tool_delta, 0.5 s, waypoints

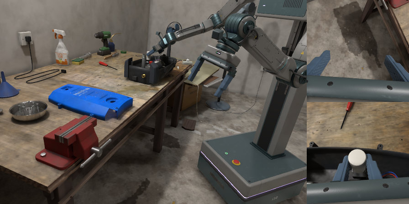R -4 357 1663, -70 65 29, 39 1 92, 30. L 184 231 671, -41 90 -17, -58 -11 81, 110. Camera 1087, 3 41 91, 100 -8 0

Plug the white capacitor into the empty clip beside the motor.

R484500513500500500470 L500500500500500500500
